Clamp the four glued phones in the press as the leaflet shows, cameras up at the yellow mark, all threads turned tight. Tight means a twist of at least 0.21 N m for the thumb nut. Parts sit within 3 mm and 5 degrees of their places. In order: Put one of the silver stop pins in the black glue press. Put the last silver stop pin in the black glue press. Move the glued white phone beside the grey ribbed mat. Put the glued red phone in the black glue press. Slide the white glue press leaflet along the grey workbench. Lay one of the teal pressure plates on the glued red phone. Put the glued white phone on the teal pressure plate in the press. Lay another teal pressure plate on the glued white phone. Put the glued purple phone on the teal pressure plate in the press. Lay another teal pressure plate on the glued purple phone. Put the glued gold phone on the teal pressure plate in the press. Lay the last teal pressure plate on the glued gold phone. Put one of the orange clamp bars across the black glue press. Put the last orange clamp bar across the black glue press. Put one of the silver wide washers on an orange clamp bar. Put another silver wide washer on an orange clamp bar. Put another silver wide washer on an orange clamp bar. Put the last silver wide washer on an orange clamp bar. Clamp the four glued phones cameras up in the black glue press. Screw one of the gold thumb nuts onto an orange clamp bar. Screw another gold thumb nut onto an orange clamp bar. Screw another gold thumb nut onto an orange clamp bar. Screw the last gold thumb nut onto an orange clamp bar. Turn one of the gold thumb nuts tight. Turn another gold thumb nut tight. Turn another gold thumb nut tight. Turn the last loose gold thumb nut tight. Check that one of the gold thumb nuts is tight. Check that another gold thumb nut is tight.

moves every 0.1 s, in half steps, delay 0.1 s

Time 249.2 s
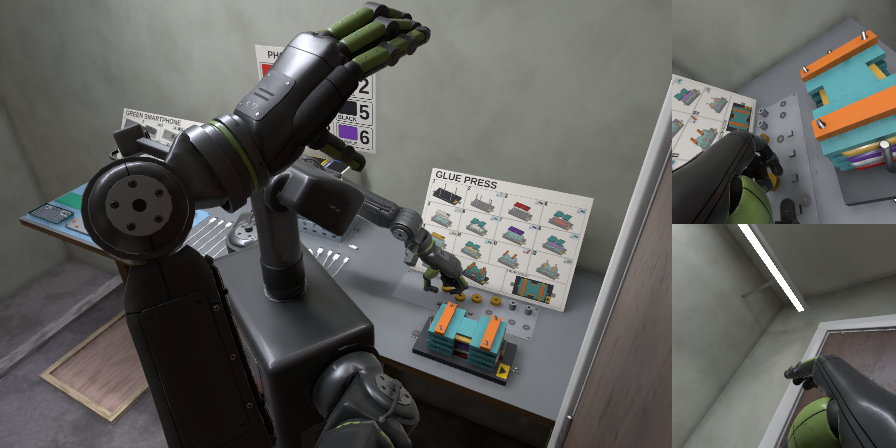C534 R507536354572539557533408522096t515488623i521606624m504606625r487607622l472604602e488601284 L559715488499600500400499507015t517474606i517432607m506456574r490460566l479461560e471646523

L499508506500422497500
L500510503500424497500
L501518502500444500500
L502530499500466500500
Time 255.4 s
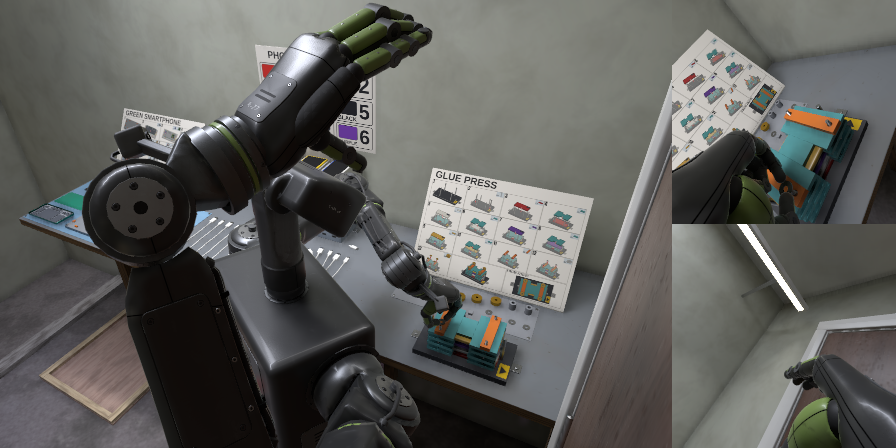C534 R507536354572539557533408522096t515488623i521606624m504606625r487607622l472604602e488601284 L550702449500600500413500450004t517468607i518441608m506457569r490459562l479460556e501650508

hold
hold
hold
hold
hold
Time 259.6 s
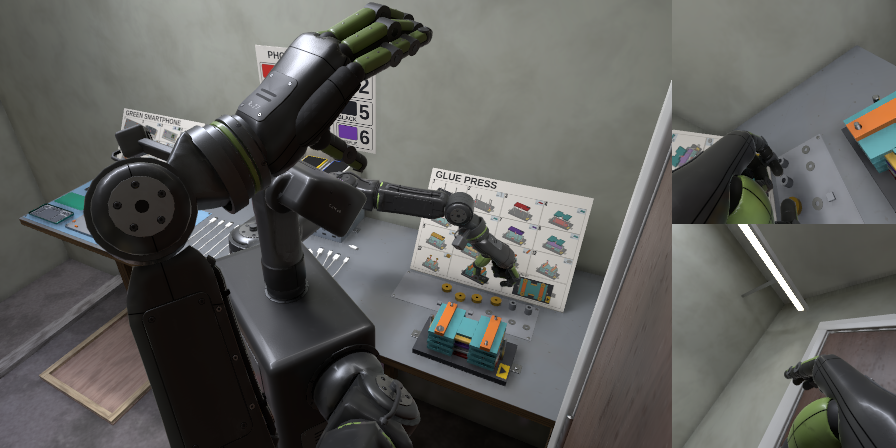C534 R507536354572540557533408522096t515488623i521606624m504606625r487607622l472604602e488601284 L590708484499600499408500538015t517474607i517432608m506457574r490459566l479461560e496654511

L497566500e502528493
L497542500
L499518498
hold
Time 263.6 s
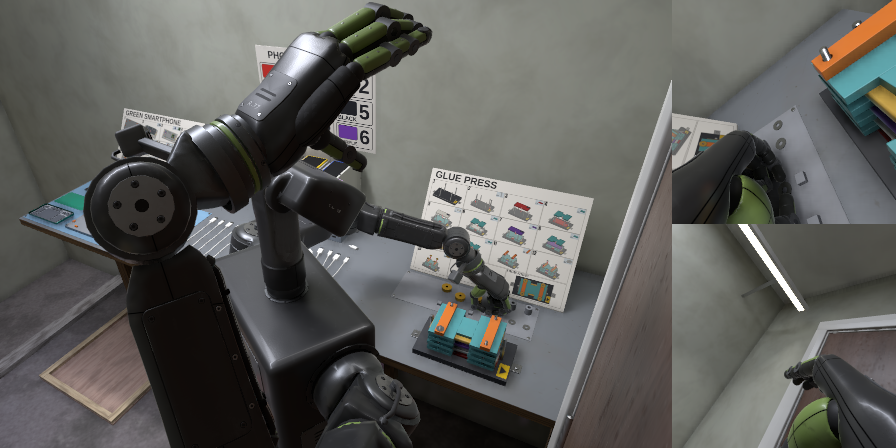C534 R507536354572539557533408522096t515488623i521606624m504606625r487607622l472604602e488601284 L589729483500600500408500538005t517469607i518440608m506457574r490459566l479461560e497663508

L499500498t500499498i500503498m500500499r500500499l500500499
L500502500m500500497r500500497l500500498
Lt501497498i501504498l500500497
Lm500500497r500500497
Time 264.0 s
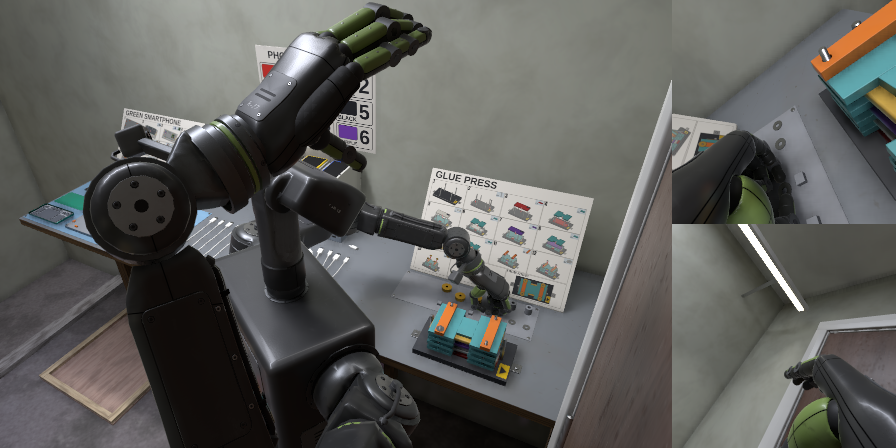C534 R507536354572539557533408522096t515488623i521606624m504606625r487607622l472604602e488601284 L589729483500600500408500538005t517469606i518441608m506457572r491459564l479461558e497663508

Lm500500497r499500497l500499498
L498502501
hold
hold
L500478500
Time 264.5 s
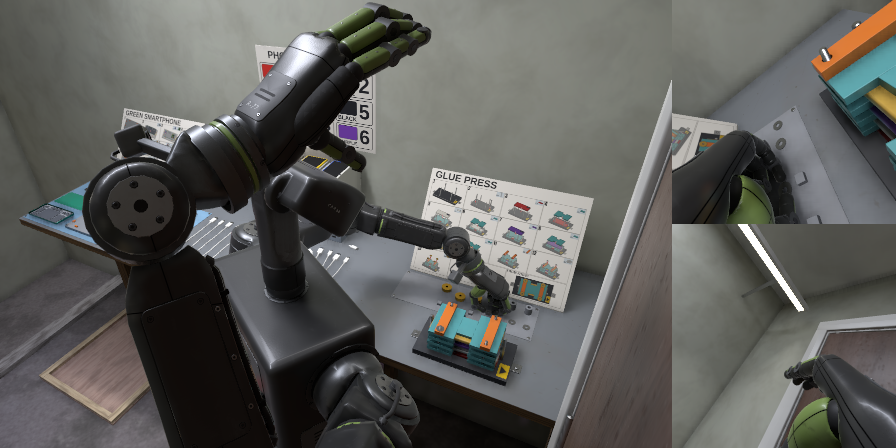C534 R507536354572539557533408522096t515488623i521606624m504606625r487607622l472604602e488601284 L589729483500600500408500538005t518468607i518440608m506457569r490459561l478460556e497663508

L500454500
L500428500
L498414501
L496402501498500501500
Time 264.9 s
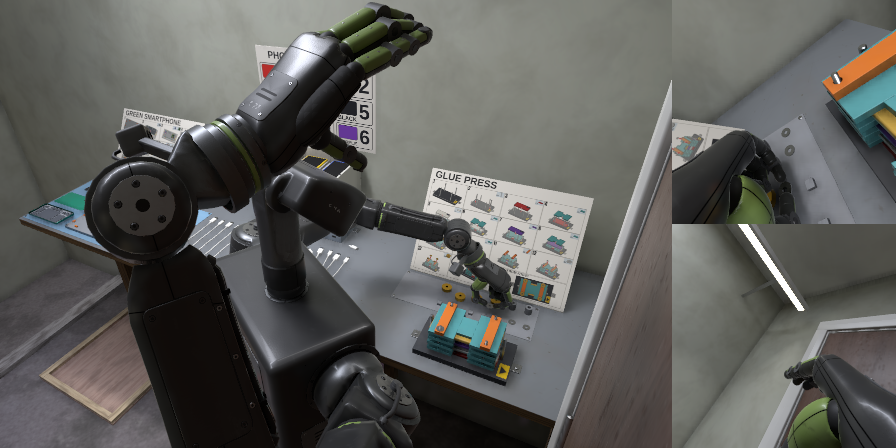C534 R507536354572540557533408522096t515488623i521606624m504606625r487607622l472604602e488601284 L589718483500600500408500538005t518468607i518440609m506457569r490459561l478460556e496657511

L488404495e489450515
L462420480e468452524
L432436463e450460531
L408454452
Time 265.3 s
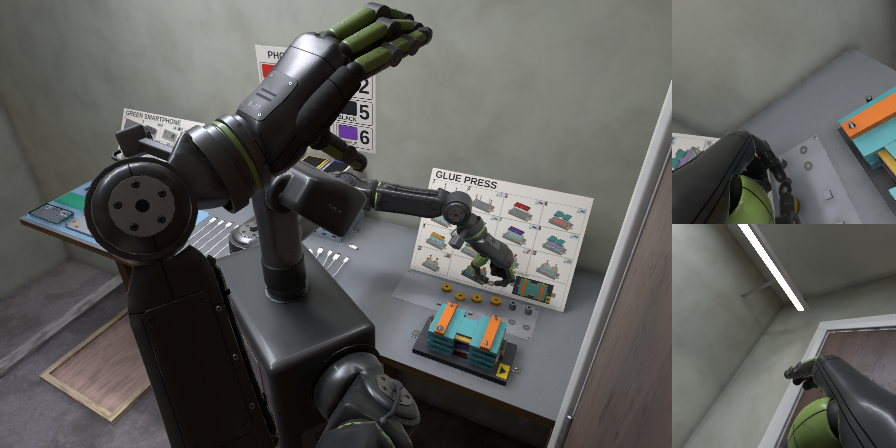C534 R507536354572540557533408522096t515488623i521606624m504606625r487607622l472604602e488601284 L584700480500600500408500538005t518468607i518440609m506457569r490459561l478460556e490648515

L398470447
L409500451
L430526460
L461542478
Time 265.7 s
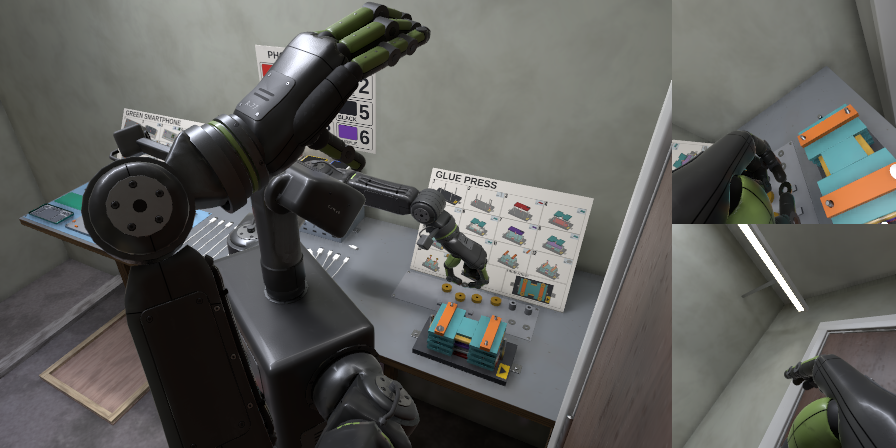C534 R506536354572539557533408522096t515488623i521606624m504606625r487607622l472604602e488601284 L564696470500600500408500538005t518468607i518440609m506457569r490459561l478460556e478647520

L488542492
L499526498
L502508499
L501500502
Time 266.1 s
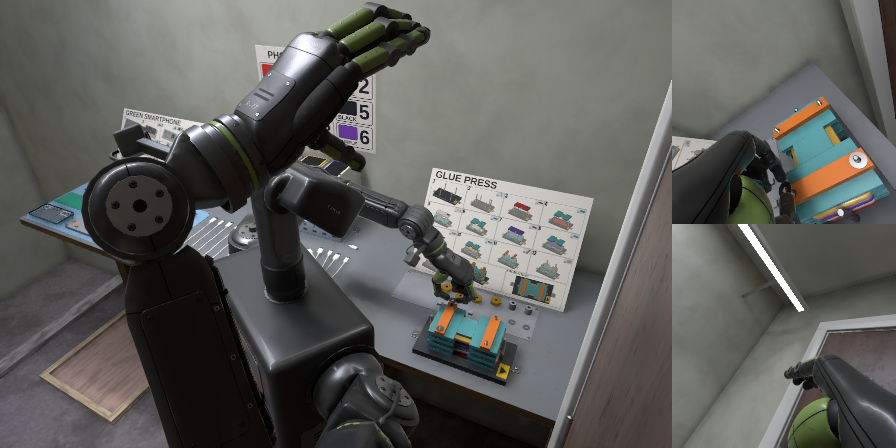C534 R507536354572539557533408522096t515488623i521606624m504606625r487607622l472604602e488601284 L561703468500600500408500538005t518468607i518440609m506457569r490459561l478460556e477649521

hold
hold
L497500500t499498499r500499500l500500499
L496502498
L497504500
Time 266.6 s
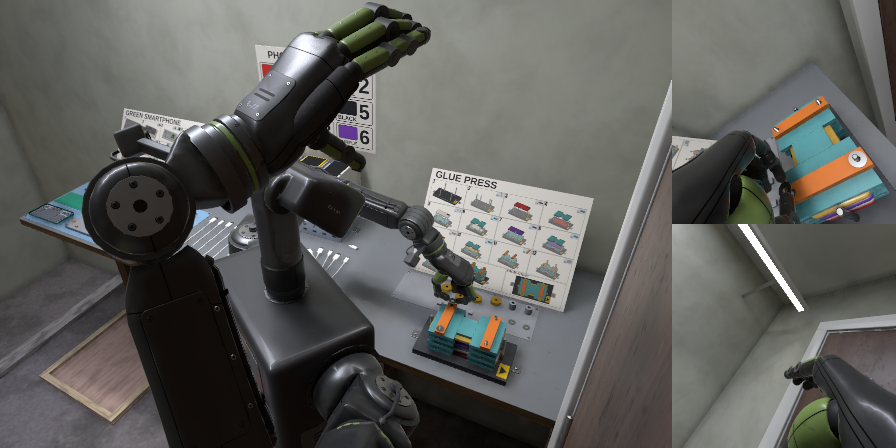C534 R507536354572539557533408522096t515488623i521606624m504606625r487607622l472604602e488601284 L561703468500600500408500538005t517468607i518440609m506457569r490459561l478460555e477650521

L500504500
L500506500
L500508500e500498500
L500510500e500498500
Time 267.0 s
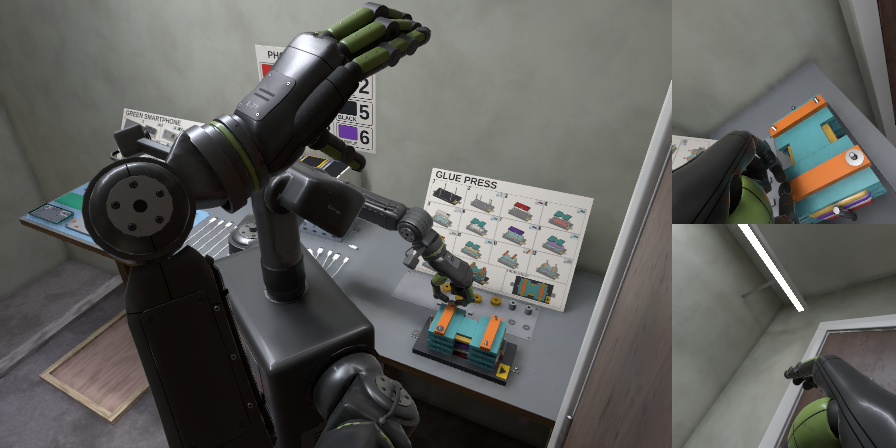C534 R507536354572539557533408522096t515488623i521606624m504606625r487607622l472604602e488601284 L560705468500600500408500538004t517468607i518441609m506457569r490459561l478460555e477650521

L500512500l501500500
L498512501
hold
hold
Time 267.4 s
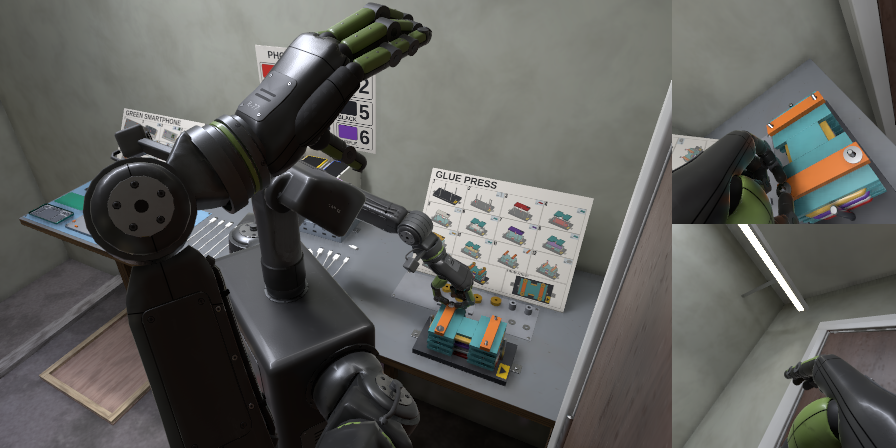C534 R507536354572539557533408522096t515488623i521606624m504606625r487607622l472604602e488601284 L561707468500600500408500538004t517468607i519441608m506457569r490459561l479460555e477650520

hold
Lt500499500i500502499
L500500500t500501500i500501500
Lt500502500i500498500
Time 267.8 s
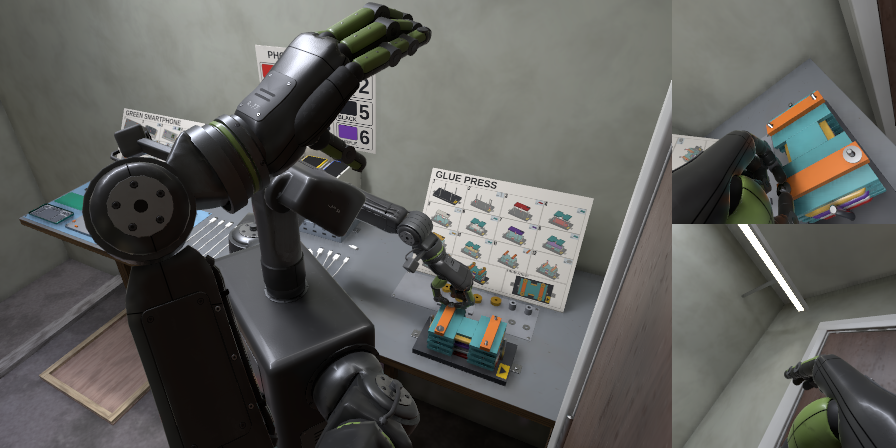C534 R507536354572539557533408522096t515488623i521606624m504606625r487607622l472604602e488601284 L561707468500600500408500538004t517468607i518441608m506457569r490459561l479460555e477650520

L500494500t500505501i500496500
L498474501t500507502i499490500m500500501r500500501l500500501
L503448503t500505501m500500503r500500502l500500502
L517428504500496500500t500502499m500500504l500501503
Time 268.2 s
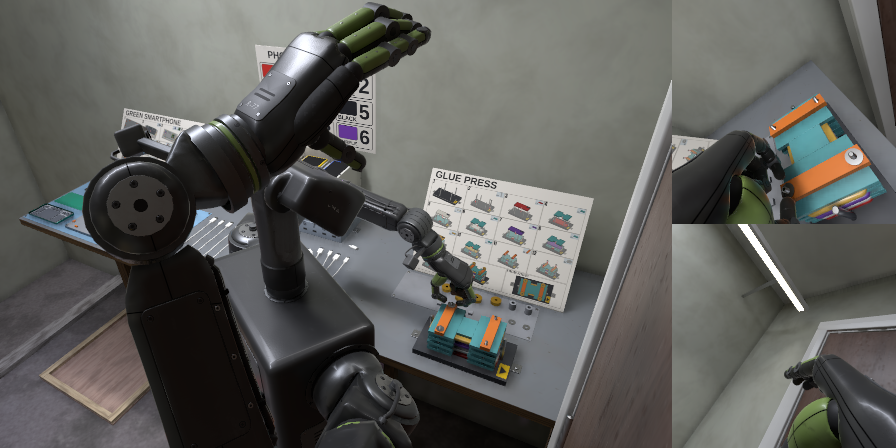C534 R507536354572539557533408522096t515488623i521606624m504606625r487607622l472604602e488601284 L560701468500600500408500538014t517474608i518433608m506457570r490459562l478460556e477648521

L538424505500490500500m500500504r500500502
L574462511500480500500r500500502l501501502e554478481
L609506518500470500500e577498467
L626532520500466500500m500500501r500500502l501500501e594510453
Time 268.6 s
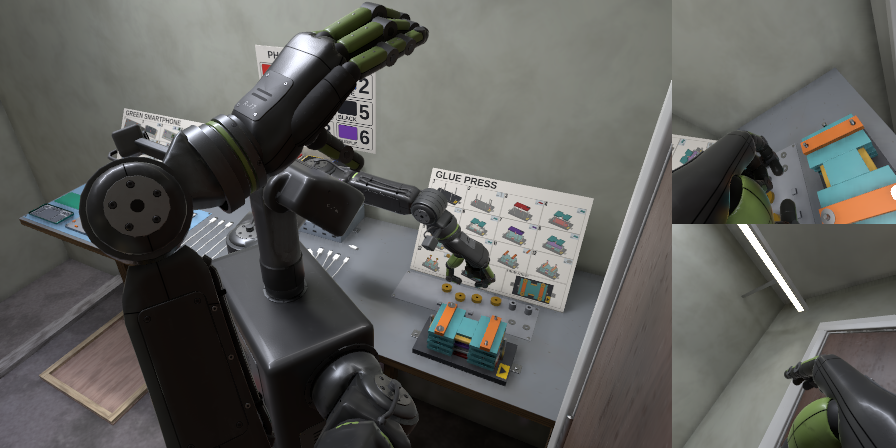C534 R506536354572539557533408522096t515488623i521606624m504606625r487607622l472604602e488601284 L575693470500600500403500525015t517474607i517431608m506457574r490459564l479461559e488644516

L626540520500466500500r500501501l500500501e590520446
L611552517502470499500r500501501e580524443
L591566515502474496500r500501501
L553582510500484497500
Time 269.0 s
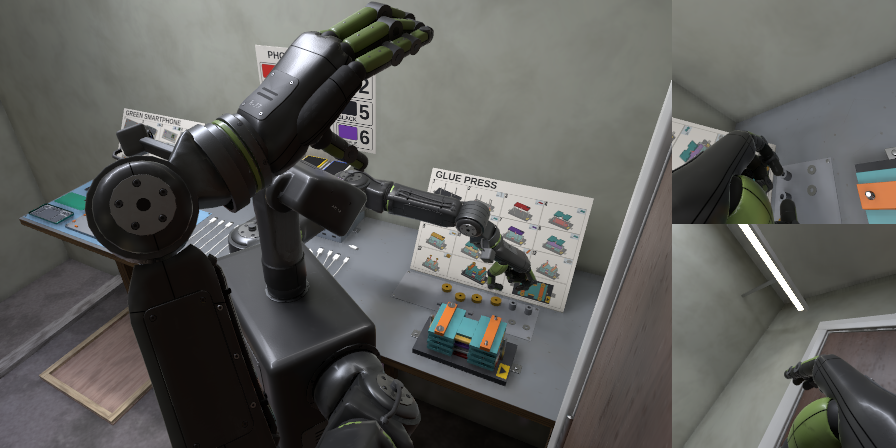C534 R507536354572540557533408522096t515488623i521606624m504606625r487607622l472604602e488601284 L599704474499600499400499503015t517474607i517431608m506457574r490460566l479461559e506649504

L519584505
L501574504
L497556503
L498530501
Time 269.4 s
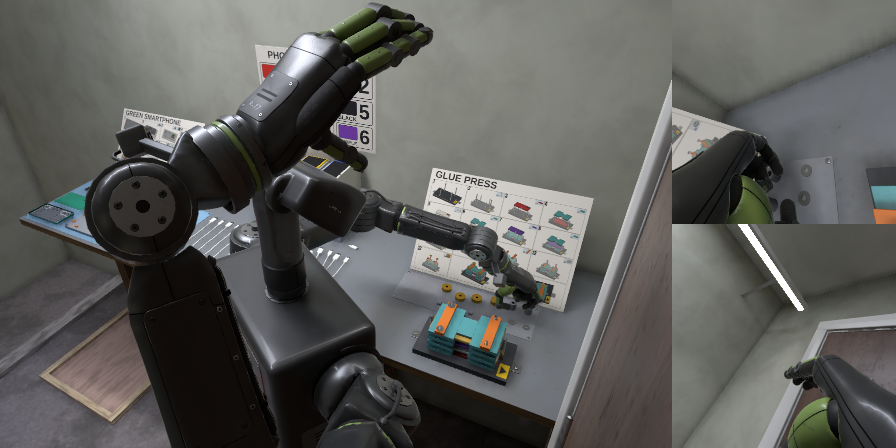C534 R507536354572540557533408522096t515488623i521606624m504606625r487607622l472604602e488601284 L602720474499600499400499500015t517474607i517431608m506457574r490460566l479461560e508658501

hold
hold
hold
hold
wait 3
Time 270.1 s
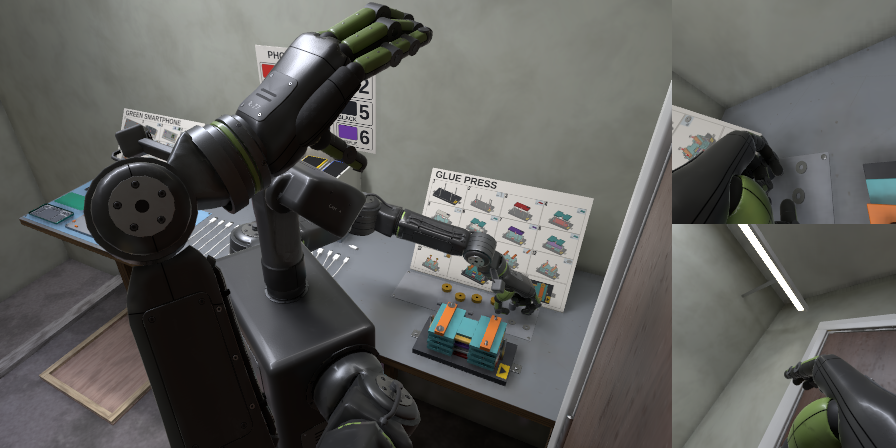C534 R507536354572539557533408522096t515488623i521606624m504606625r487607622l472604602e488601284 L602721474500600499400500500015t517474607i517431608m506457574r490460566l479461560e508658501

L498498501
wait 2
L498514501
L498530501
L498534501e501512494
L498528501
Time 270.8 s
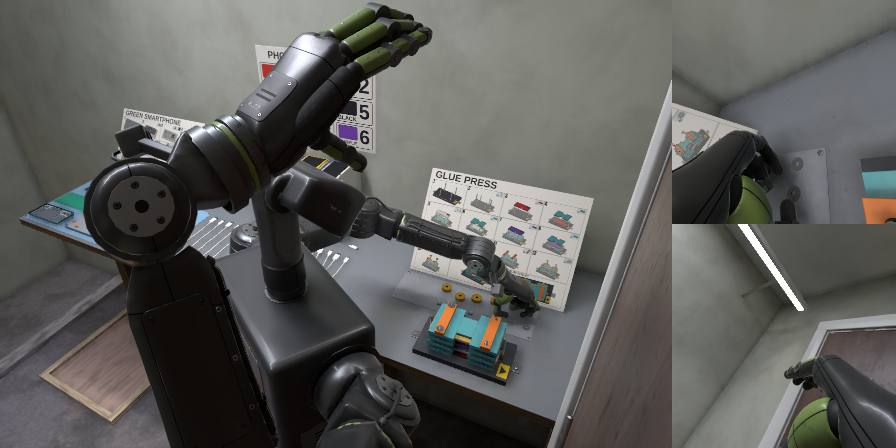C534 R507536354572539557533408522096t515488623i521606624m504606625r487607622l472604602e488601284 L602726474500600499400500501015t517474607i517431608m506457574r490460566l479461560e508661500

L498516501
hold
hold
hold
L498502501
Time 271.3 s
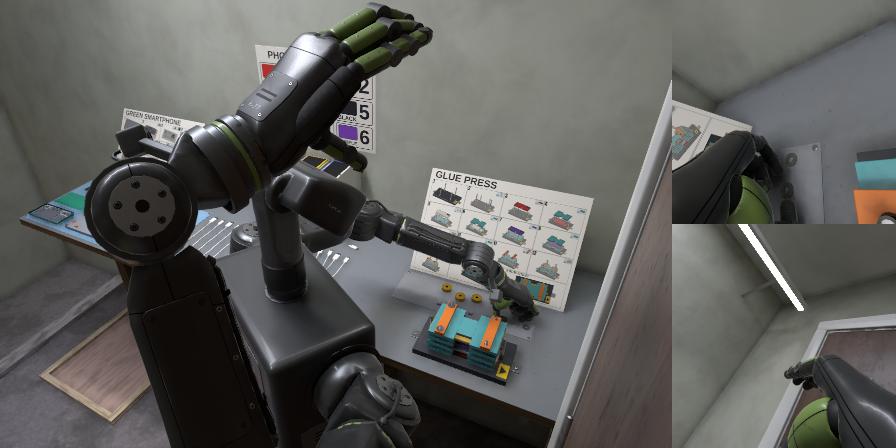C534 R507536354572539557533408522096t515488623i521606624m504606625r487607622l472604602e488601284 L602728474500600499400500500015t517474607i517431608m506457574r490460566l479461560e508662499

L498506501
L499510498502500499500
L499508498
L498498501500500500500i499500500
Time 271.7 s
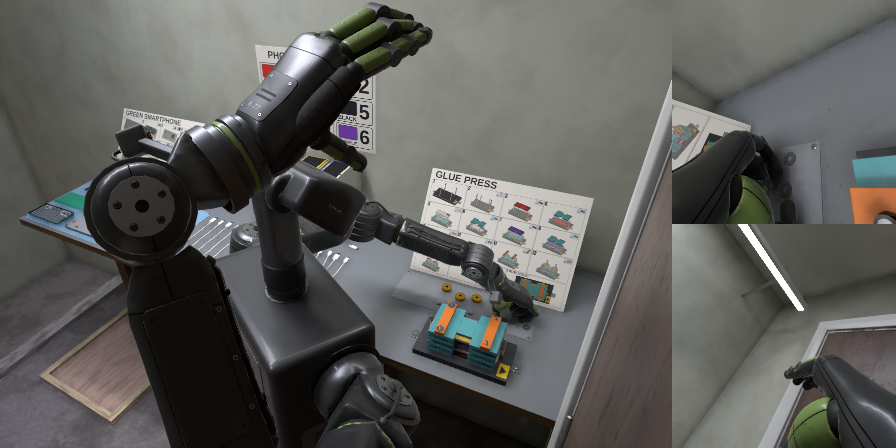C534 R507536354572539557533408522096t515488623i521606624m504606625r487607622l472604602e488601284 L602729474501600500400501500015t517474606i517432608m506457574r490460566l479461560e508662499

hold
hold
hold
hold
hold
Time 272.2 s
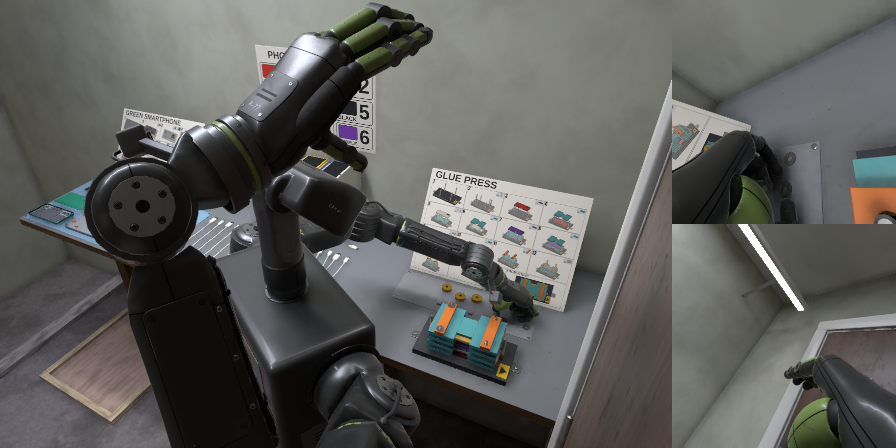C534 R507536354572539557533408522096t515488623i521606624m504606625r487607622l472604602e488601284 L602729474500600500400500500015t517474607i517432608m506457574r490460566l479461560e508662499

Lt501495500i501505500
L497498500
Li501505500
Li500505500
Li500505500
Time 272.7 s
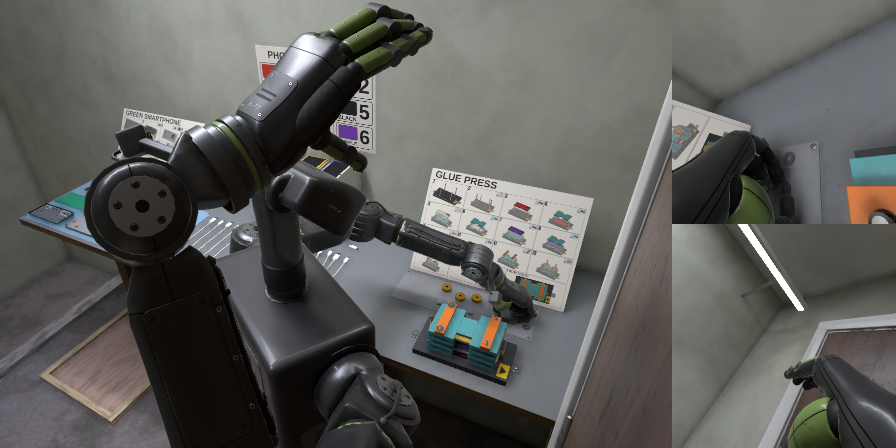C534 R507536354572539557533408522096t515488623i521606624m504606625r487607622l472604602e488601284 L602729474500600500400500500007t518469607i518437608m506457574r490460566l479461560e508662499

Lt500499500i500505500
Lt500497500i501505500
Lt500498500i500501500
L500500500t500498498i500502498m500500499r500500499l500500499
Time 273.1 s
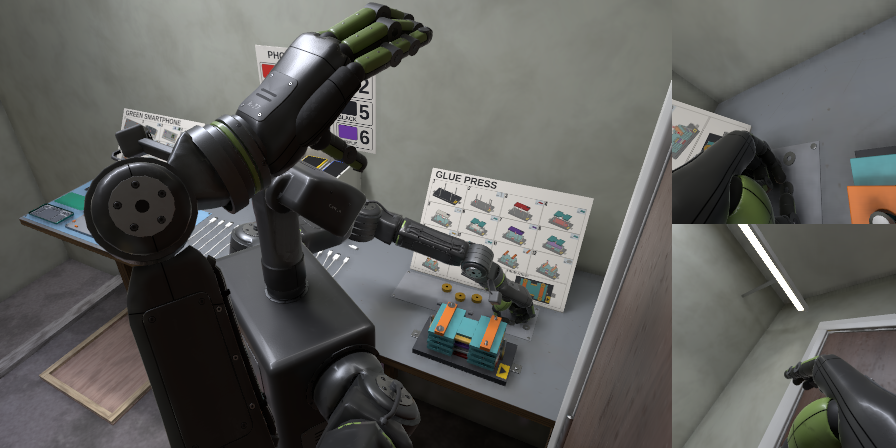C534 R507536354572539557533408522096t515488623i521606624m504606625r487607622l472604602e488601284 L602729474500600500400500500004t518468607i518441609m506457574r490460566l479461560e508662499

L500502500m500500497r500500497l501499498
Lt500497498i501504498l501500497
L498502501m500500497r500500497l501500497
Lt500498499m500500497r500499498l500499498
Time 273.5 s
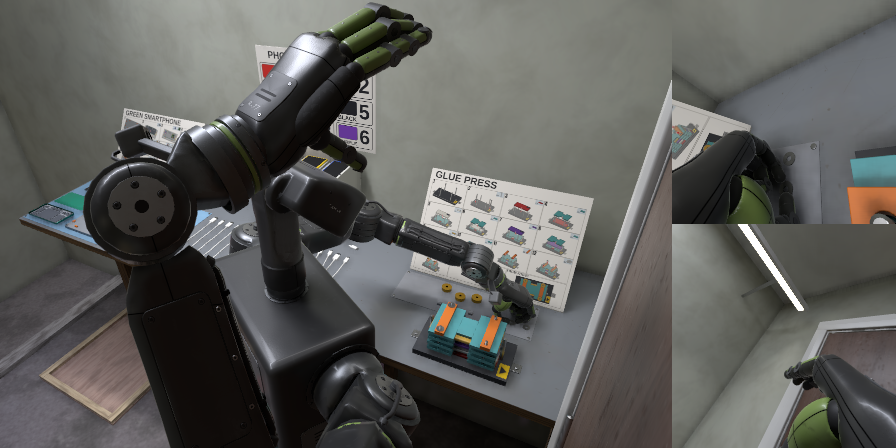C534 R507536354572539557533408522096t515488623i521606624m504606625r487607622l472604602e488601284 L602729474501600500400501500004t518468607i518441608m507457571r490460563l479461557e508662499

Lr500499498
hold
hold
L498476501
L498450501
